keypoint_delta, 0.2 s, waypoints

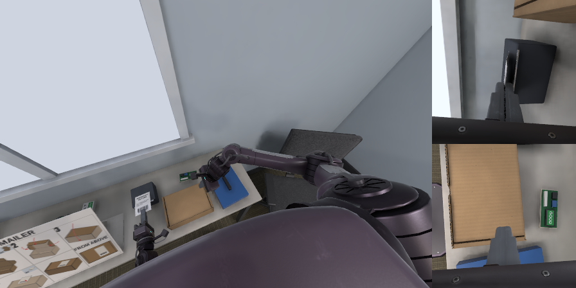R -71 687 279, -41 91 0, -37 -17 91, 0. L -359 775 175, -41 18 90, 7 98 -16, 0. Base. Camera 877, 0 79 62, 100 0 0

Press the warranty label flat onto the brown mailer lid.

R459501488501499500501499500 L503471493501504499500495500 B500500500
